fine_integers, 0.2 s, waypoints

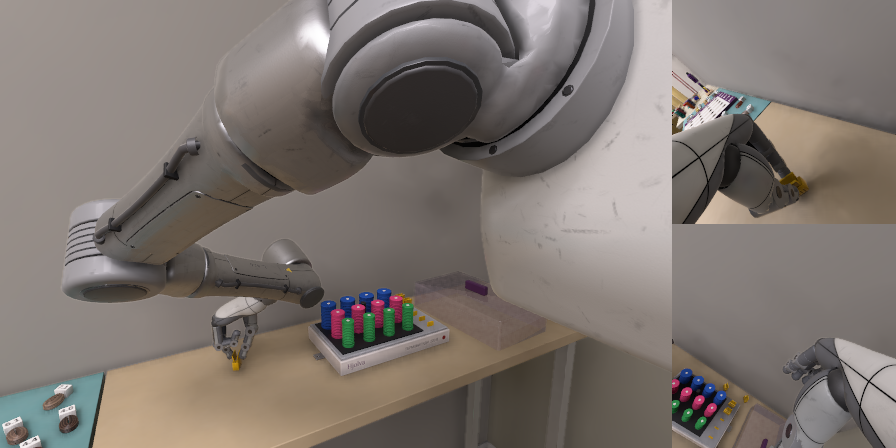R 485 -180 530, 0 0 -100, 100 0 0, 104, tips 9 -10 133, 25 112 135, 7 113 135, -11 113 131. L 630 270 40, 2 4 -100, -40 -92 -4, 1, tips 17 -39 135, 17 -63 135, 7 -47 80, -11 -43 71. Base. Camera -109 379 466, 88 -42 -21, -43 -90 -2
48512,-17955,52992,-22205,-22208,32,10370,876,-995,13308,2490,11223,13492,654,11267,13535,-1139,11307,13135,63026,26987,4008,-30343,6315,-150,58,1654,-3864,13463,1694,-6350,13543,664,-4732,7969,-1067,-4323,7079,0,0,0

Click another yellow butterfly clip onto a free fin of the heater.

48508,-17946,52997,-22195,-22198,32,10370,877,-993,13309,2491,11221,13493,655,11266,13535,-1140,11305,13136,62999,26385,7185,-30143,7246,-155,53,1753,-5011,13063,1889,-5297,13172,662,-4722,7612,-1066,-4319,6829,-1,6,2
